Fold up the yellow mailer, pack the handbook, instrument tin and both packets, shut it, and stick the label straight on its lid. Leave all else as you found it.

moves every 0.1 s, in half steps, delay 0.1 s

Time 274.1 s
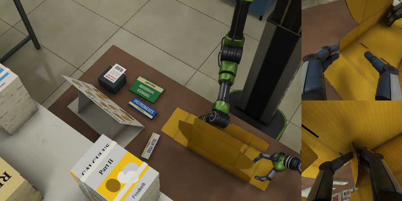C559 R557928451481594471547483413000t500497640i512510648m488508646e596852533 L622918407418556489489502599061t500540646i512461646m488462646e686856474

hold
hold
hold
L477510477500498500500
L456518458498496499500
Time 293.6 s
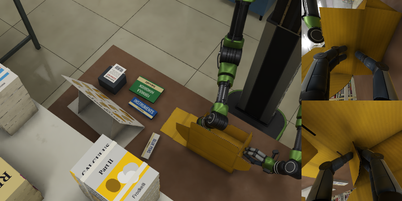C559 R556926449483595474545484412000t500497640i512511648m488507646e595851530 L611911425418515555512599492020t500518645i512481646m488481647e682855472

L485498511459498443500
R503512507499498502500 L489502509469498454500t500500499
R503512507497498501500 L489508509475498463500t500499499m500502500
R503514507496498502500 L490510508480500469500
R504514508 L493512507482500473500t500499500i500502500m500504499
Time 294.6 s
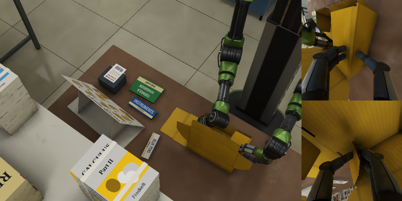C559 R556927450480593470546482413000t500497640i512510648m488507646e596852532 L608914427441571539559571460024t500520645i512479647m488479647e679857483

hold
Lm500506499
Li500505500
Lm500507499
Li500506499
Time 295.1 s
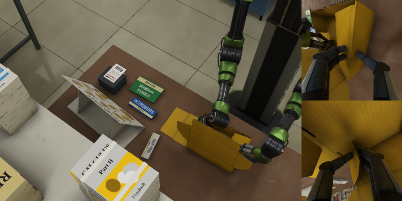C559 R556927450480593470546482413000t500497640i512510648m488507646e596852532 L608915427444574538561567458023t500520645i512479647m488480647e679857483

hold
L501506503i500506499
L499506504498498496500t500504500i500501499m500502499
Rm500474486 L495500507488498479500t500515500i500491500m500492499
L490496510474498460500t500516500i500487500m500488499
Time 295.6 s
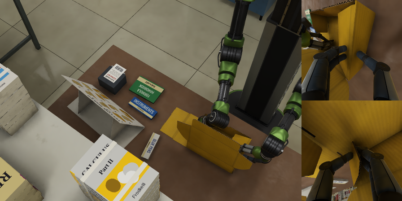C559 R556927450480593470546482413000t500497640i512510648m488507646e596852532 L608916427444574537561567458023t500521645i512480647m488481647e679857483

L486492513464500446500t500510500i500486500m500487500
L484490513459500440500t500503500i500490499m500490500
L482490512463498445500t500499500i500493499m500493500
L482494512469498457500t500499500i500497500
L486498510481498472500i500502500m500499500
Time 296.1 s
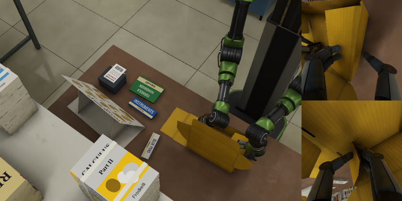C559 R556927450480593470546482413000t500497640i512510648m488507646e596852533 L606915428471594520578535448053t500535646i512464646m488464646e673857484

L489504509
L493510507496500495500i500504501m500502501
L495514504500500500500i500503501m500503501
L498512503m500503501
L499508502i500502501
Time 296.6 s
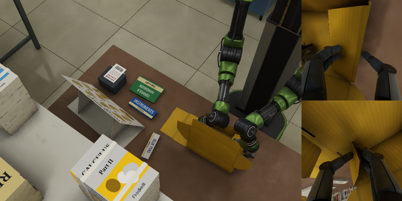C559 R556927450480593470546482413000t500497640i512510648m488507646e596852533 L604916430482598512581522446051t500534646i512467646m488465646e669856484

hold
Lm500501500
hold
hold
L500514500499500502500
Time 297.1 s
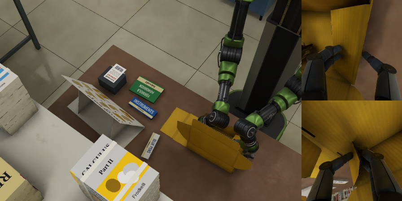C559 R556927450480593470546482413000t500497640i512510648m488507646e596852533 L604917430481597513581523446050t500534646i512468647m488467647e669856484

L503528499i500499500
L507538497498500496500
L511538495492500490500
L508528496
hold
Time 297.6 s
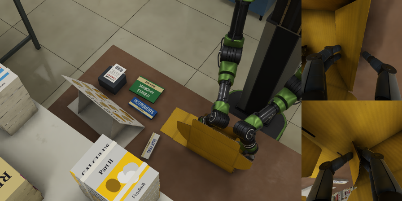C559 R556927450480593470546482413000t500497640i512510648m488507646e596852533 L605922429483598511582520446051t500534646i512466647m488467647e669855484

L503508499498500496500
hold
hold
Li500501500
Li500502499
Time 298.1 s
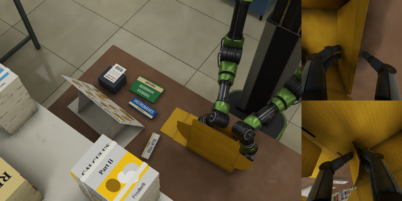C559 R556927450480593470546482413000t500497640i512510648m488507646e596852533 L605924429485598510582518446051t500534646i512466647m488466647e668855484

L502502501t500496500i500501500
L502510501501500503500t500495500
L503518499502500504500t500495500
L503526499501500503500t500495500
L506526499498500499500t500497499i500503499m500503499
L506526499498500496500t500496498i500505499m500505499
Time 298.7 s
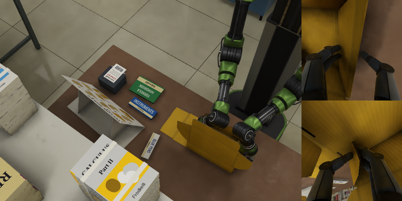C559 R556927450480593470546482413000t500497640i512510648m488507646e596852533 L606926429484598511582519446045t500529646i512466647m488466647e668855484

L507522497t500495498i500507499m500507499
L504516498t500495499
L504510498t500495500i500506500m500506500
Lt500495499i500506499m500506499
Lt500494499i500507499m500507499
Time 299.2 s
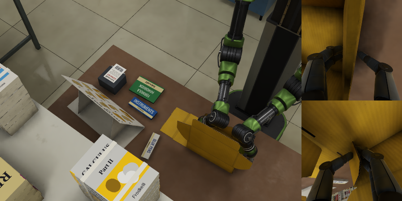C559 R556927450480593470546482413000t500497640i512510648m488507646e596852533 L606930428485598510582518445033t500522644i512472646m488472646e668855483

Lt500494499i500507499m500507499
Lm500507499
Lt500497499m500506499
Lt500499500i500504500m500504500
Lt500497499i500505499m500505499
L503500499t500490497i500510498m500511498
L503498499t500489496i500511497m500511497
L504498498t500488496i500513497m500513497
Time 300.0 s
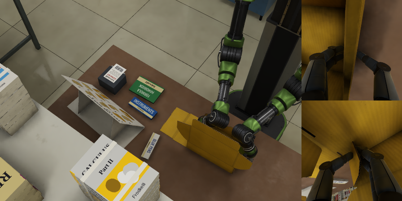C559 R556927450480593470546482413000t500497640i512510648m488507646e596852533 L606930428485598510582518445026t500518644i512475646m488475646e668855483

L505496496t500487496i500513497m500513497
L507496497t500487495m500514497
Lt500486494i500514496m500514496
L506496499t500486494i500515496m500515496
Lt500485493i500516495m500516495
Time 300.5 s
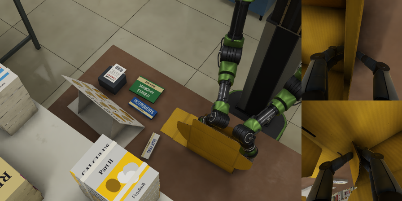C559 R556927450480593470546482413000t500497640i512510648m488508646e596852533 L607930428485598510582518445024t500517644i512476646m488476646e668855483

Rm500474485 L504498498504500505500
L506498499508500513500t500484493i500517495m500517495
L506496499512500518500
L506494499516500523500t500483492i500518494m500518494
L507494497516500526500t500482491i500519493m500520493
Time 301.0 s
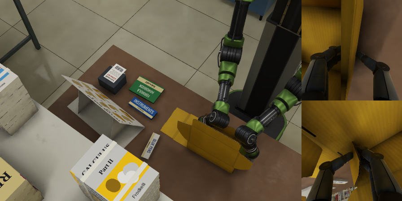C559 R556927449480593470546482413000t500497640i512510648m488508646e596852533 L607930428480597513581524446022t500516643i512477646m488477646e670856484

L504492498517500529500t500482492i500519493m500519493
L504492498517500529500
L501492498518500527500t500482493i500517494m500517494
L501492498518500527500t500481492i500516494m500516494
L502492497518500527500t500480491
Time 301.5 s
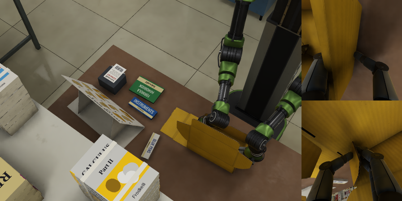C559 R556927449480593470546482413000t500497640i512510648m488508646e596852533 L608929427464590524575543450011t500512642i512484645m488484645e674857484

L502490497517500529500t500477489
L503490499513500524500t500475487i500515494m500515494
L502494501504500508500
L499498502493500493500t500472485i500515494
L499498502492500490500t500471484m500516493
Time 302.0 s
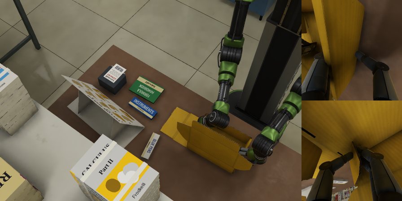C559 R556927449480593470546482413000t500497640i512510648m488508646e596852533 L608928427456585530571553453013t500516644i512485644m488485645e676857483

L499498502t500471483i500516493
Li500517492m500517492
hold
hold
L494500505490500483500t500478489i500514495m500514495
L490502508478500465500t500492497i500505499m500505499
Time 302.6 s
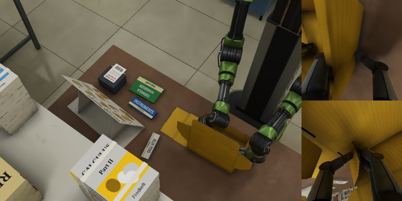C559 R556927449480593470546482413000t500497640i512510648m488508646e596852533 L608928427460588526573548452011t500514643i512485644m488485645e675857484

Ri500472485m500473484 L488504511470500455500t500501500i500499500m500499500
L486504510469500457500t500502500i500498500m500498500
L490504508478500468500t500503500i500496500m500496500
Lt500502499i500496500m500496500
hold
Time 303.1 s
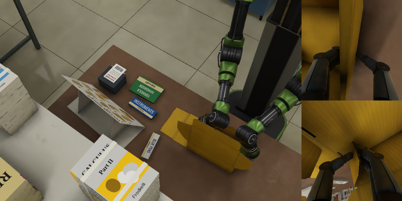C559 R556927449480593470546482413000t500497640i512510648m488508646e596852533 L607929428482598512581521446017t500518644i512483645m488483645e669855484

L499502502m500498500
hold
hold
Lt500506503i500500502m500501502
L502500501i500501502
L503500499m500502501
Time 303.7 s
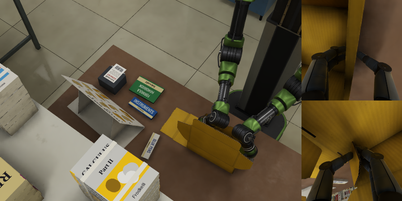C559 R556927449480593470546482413000t500497640i512510648m488508646e596852533 L607930428486599510582517446023t500520644i512480645m488480645e668855483

L506500499i500504500m500505500
L507500497i500505500m500505500
Li500505500m500505500
Li500505500m500505500
Lt500499500i500501500m500501500
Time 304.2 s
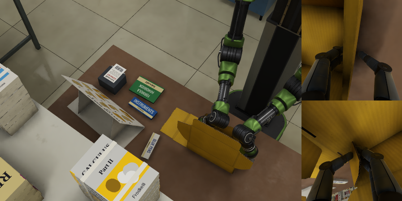C559 R556927449480593470546482413000t500497640i512510648m488508646e596852533 L607930428486599510582517446022t500524646i512485647m488485647e668855483

L503498499504500508500t500491497i500506497m500507497
L504496498508500513500t500479492i500515493m500515493
L504494498512500521500t500471485i500523489m500524488
L507494497516500523500t500474486i500524488m500525487
L504492498516500526500t500477488i500520490m500521490
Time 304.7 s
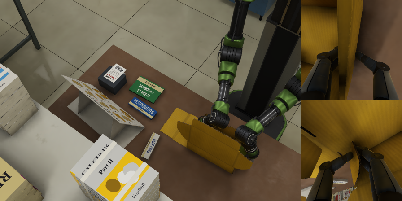C559 R556927449480593470546482413000t500497640i512511648m488507646e596852533 L607930427481597513581523446004t500513642i512492644m488492644e670856484

L504492498516500526500t500478489
L506494499518500527500i500521490m500522489
L504494498518500527500i500521489
L504490498518500530500
L502488497519500533500
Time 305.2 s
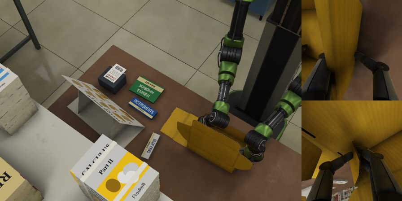C559 R556927449480593470546482413000t500497640i512510648m488508646e596852533 L608930427466591524576541450003t500514642i512493645m488493645e674856483

L503488499519500533500t500475487i500518490m500518490
L503490499517500529500
L502494501508500513500t500471486i500515492m500516492
L502498501497500498500
L499498502496500495500
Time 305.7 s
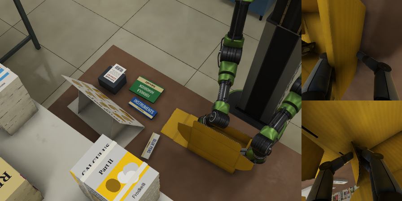C559 R556927449480593470546482413000t500497640i512510648m488509646e596852533 L608928427457586528572551453006t500519643i512495643m488495643e676857483

L499498502498500499500t500470484i500515493m500515492
hold
hold
Ri500474486m500471483
hold
R500508507t500518490i500480490m500478488 L501498503501500503500
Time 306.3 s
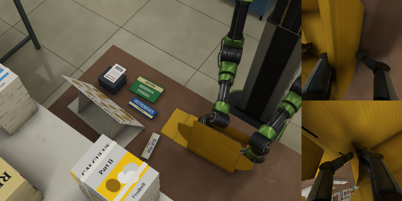C559 R556927449480593470546482413000t500497640i512510648m488509646e596852533 L608929427461588526574547451005t500517643i512494644m488494644e675857484

R504500512504498498500t500506497i500493497m500492497 L505498503496498495500
R507492517507496497500t500499500i500501500m500501500 L509498504490496486500
R505492521510486500500t500498500i500502500m500502500 L510498502490496486500
R500494522512476501500t500497500i500503500m500502500 Lt500473485i500517491m500518491
R491496520515466503500t500497500i500503499m500503499 Lt500473485i500518491m500519490
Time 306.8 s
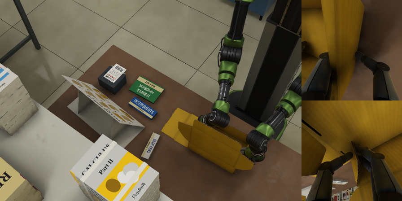C559 R557926451482594472550485415001t500494641i512512648m488512647e596853534 L609929427467592521577540450004t500515642i512493644m488493644e675857484

R485496521518458503500t500488503i500508499m500508500
R482498522519456504500t500487504i500506499m500507500
R482496522518458503500t500489503
R489478516513470502500t500496502
R495456511t500499501
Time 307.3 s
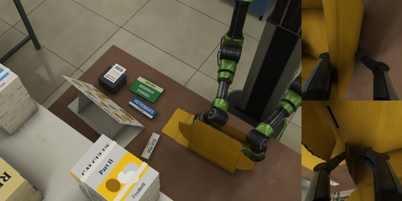C559 R554926455487597479571495430021t500481645i512519647m488519647e596854536 L610929427467592521578539450004t500515642i512493644m488493644e675857485

R498436506 L501498503
R508424503500496500500
R545418495501486491500
R588416485502474480500
R626420480503464468500
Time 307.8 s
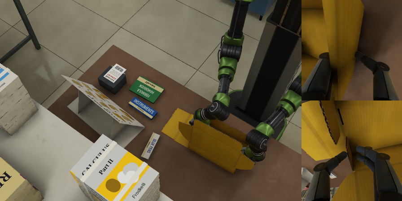C559 R557913456490598480577495436022t500480645i512519647m488519647e597855539 L610929427467592521578539450004t500515642i512493644m488493644e675857485

R644428475500456458500
R655444473497452452500
R659460471495450448500
R659486467493452447500
R657512460493456451500
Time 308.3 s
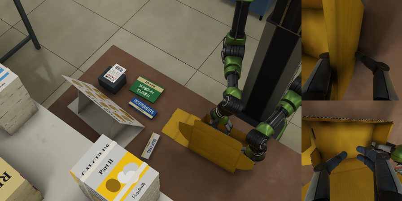C559 R586901450524595482587471461022t500480645i512519647m488519647e600855539 L610929427467592521578539450004t500515642i512493644m488493644e675857485

R642550453493468461500t500499500
R625576450497478473500
R585568462
R546542479498496492500
hold
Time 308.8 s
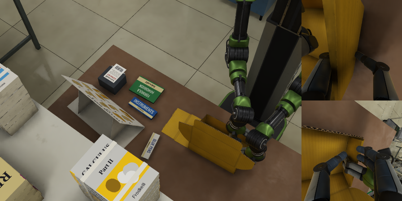C559 R611911442546588486585452478023t500480645i512519647m488519647e603853533 L610929427467592521578539450004t500515642i512493644m488493644e675857485

hold
hold
hold
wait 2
R502498504
R504498505
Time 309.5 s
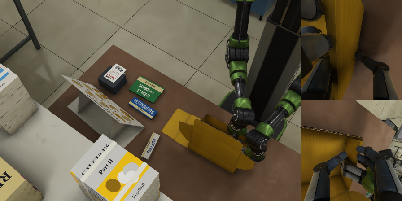C559 R612912441547587486584451478023t500479645i512519647m488519647e604852532 L610929427467592521578539450004t500515642i512493644m488493644e675857485

hold
Rm500499500
hold
hold
R499500494501500498500 Lt500478488i500515493m500515493
R498504489504500498500 Lt500483493i500510496m500511496
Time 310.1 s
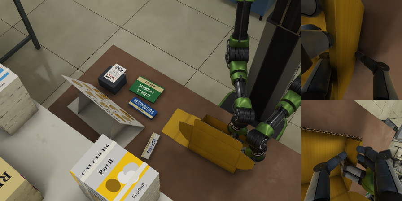C559 R612912441547587486584451478023t500479645i512519647m488519647e604852532 L610929427467592521578539450004t500515642i512493644m488493644e675857485

R498510489 Lt500486494i500507497m500508497
R499516494 Lt500488496i500506498m500506498
R497518501m500499499 Lt500490496i500504498m500505498
R495520504 Lt500491497i500503499m500505498
R493524507m500496499 Lt500492497m500504499
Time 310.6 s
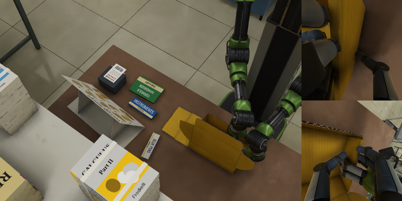C559 R612913440549586487584450478024t500479645i512520646m488521647e603851530 L610929427467592521578539450006t500515643i512493645m488492645e675857485

R493528507i500498500 Li500502499m500503499
R494528508m500493499
R494528508i500494500m500490498 Li500503499
Ri500492500m500488498
R500526507i500490500m500485497
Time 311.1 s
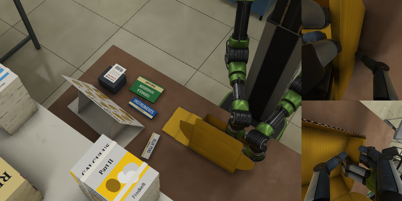C559 R610914440550585486583448479030t500479645i512525647m488527647e603851530 L610929427467592520578539450006t500516643i512492645m488492646e675857484

Ri500489499m500483497 Lt500492498
Ri500487499m500481496
Ri500486499m500480496
Ri500485498m500478495 Li500503499
Ri500485498m500477495 Lt500493497
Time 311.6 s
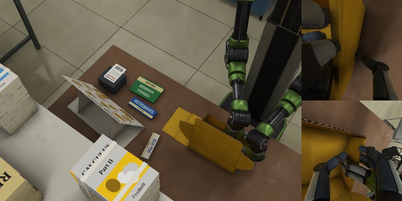C559 R610914440551585486582447479029t500479645i512525647m488527648e602851530 L610929427467592520578539450006t500515644i512492646m488492646e675857484

Ri500484497m500476494
R500524507i500484497m500476494 Lt500490495i500506497m500507497
R505516506504504508500i500484497m500475493 Lt500480490i500513493m500515493
R514504505504506508500i500484496m500474492 Lt500472483i500521488m500522488
R514488505i500484496m500474492 Lm500522488
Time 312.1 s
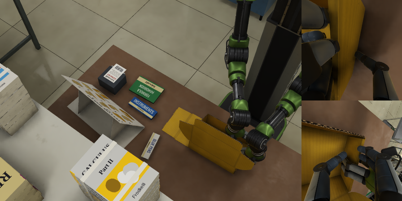C559 R611914440551585486582447479026t500479645i512521648m488524648e602851530 L610929427467592520578539450005t500514643i512492645m488492646e674857484

R506472509m500476492 Lt500473484i500521489m500522488
R486450520i500502500 Lt500474485
R467432533501502503500i500510502m500486494 L504496501i500524487
R453436550i500511502m500507502 L515498496
R443450568m500517506 L525498488
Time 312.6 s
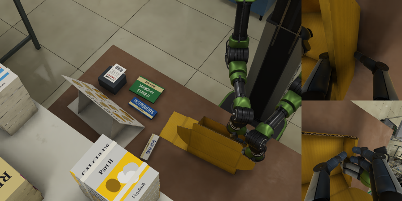C559 R610907442548586486583450476009t500479645i512512645m488500640e603853532 L609929427467592521578539451003t500512642i512492646m488493646e675857485

R439462577i500504501m500517506 L534498479
R439470577m500511503 L535498478
R456480557 L529500483
hold
R491496513
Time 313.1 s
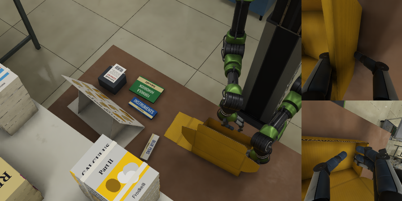C559 R599899455548587485583450476022t500479645i512519647m488518647e601856543 L615929423467592521578539451003t500513642i512492645m488492646e677857484

L503498499
hold
hold
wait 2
R451502517499506497500 Lt500487494i500512494m500512494
R401504534502510494500 Lt500499500i500501500m500501500
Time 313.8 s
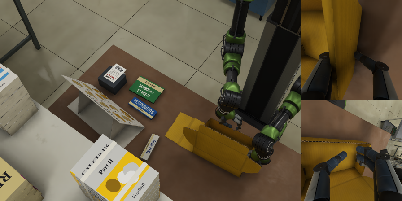C559 R598899456548587486583450476022t500479645i512519647m488519647e601857544 L616929423467592521578539451003t500513642i512492645m488492646e677857484

R358506547501514491500 Lt500501500i500499500m500499500
R343508552500516490500 Lt500502500i500498500m500498500
R340510555498518492500 Lt500503500i500497500m500497500
R340510555496518492500 L501492503t500508501i500488500m500488500
R342514556496518492500 L502452501499500497500t500512502i500487500m500486500
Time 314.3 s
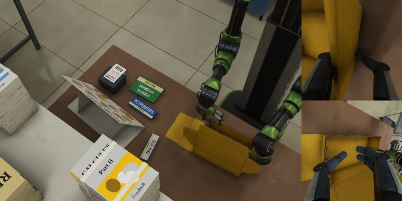C559 R573900464551584482578445469022t500479645i512519647m488519647e594857546 L616929423467592521578539451010t500516643i512489646m488489646e677857484

R340518555494516491500 L499410502496498495500t500509502i500491500m500490500
R343526554492516490500 L488378506494498491500t500503501
R344536553489516488500 L473374518494496488500t500498501
R353556551487516484500 L441402537493498485500
R363574546485514480500 L414440555491498484500
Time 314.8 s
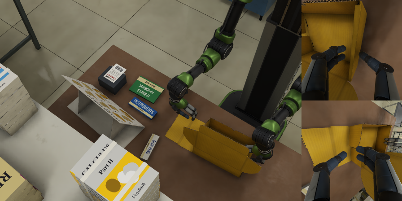C559 R542904474555579472569438463022t500479645i512519647m488519647e583854546 L614913423470594518580535450031t500526645i512478646m488477646e676857485

R398594534484510477500 L420498552
R436606522484506474500 L442544538496500492500
R470602511484504477500 L471582521
R489570505489502485500 L488610511
L499618504500500500500
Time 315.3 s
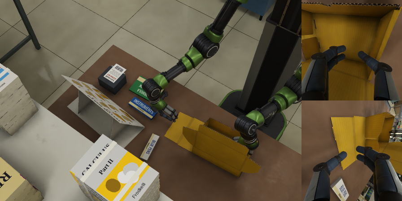C559 R522922480566564461555423467022t500479645i512519647m488519647e564846542 L601912431478597514582526450029t500524645i512478646m488477646e669856484

L502600504
R503502502 L503570502
L502544501
L502530501
Lt500503501
